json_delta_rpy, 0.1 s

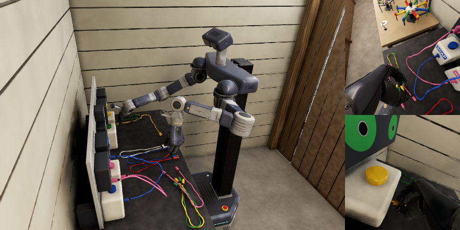R 652 -234 68, 29 -3 -96, -7 -100 1, 8, tips 14 34 124, 25 57 126, 6 57 125, -10 42 56, -22 41 51. L 443 363 257, 29 -36 -89, 12 -90 41, 24, tips 15 -27 124, 24 -66 125, 6 -66 125, -10 -40 66, -21 -39 59. Base. Camera 672 1299 1014, -22 -83 -51, -97 25 2

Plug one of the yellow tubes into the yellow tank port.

{"right": {"position": {"x": 2.3, "y": -0.7, "z": 0.0}, "grip": 0.00, "thumb": {"thumb_x": 0.0, "thumb_y": 4.5, "thumb_z": -2.9}, "index": {"index_x": -0.8, "index_y": -2.9, "index_z": -1.0}, "middle": {"middle_x": -0.5, "middle_y": -3.0, "middle_z": -1.6}}}
